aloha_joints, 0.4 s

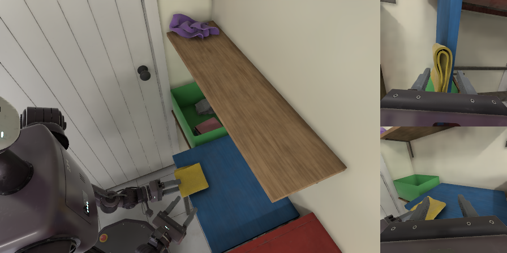R joints 42 55 -118 124 64 -11 34, 400 -62 938, 84 54 -9, 54 -84 0, 64. L joints -29 12 -39 100 38 12 -86, 407 80 808, 98 -5 -17, -17 1 -99, 59. Torso joints 749. Base. Camera 335 -364 1800, 20 58 -79, 93 -38 -5
[-0.509, 0.205, -0.675, 1.750, 0.662, 0.207, -1.502, 0.54, 0.727, 0.960, -2.062, 2.159, 1.123, -0.185, 0.588, 0.58, 0.749, 0.000, 0.000, 0.000]

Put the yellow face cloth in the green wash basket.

[-0.480, 0.198, -0.665, 1.739, 0.648, 0.180, -1.497, 0.54, 0.726, 0.960, -2.062, 2.159, 1.124, -0.184, 0.587, 0.58, 0.749, 0.000, 0.000, 0.001]
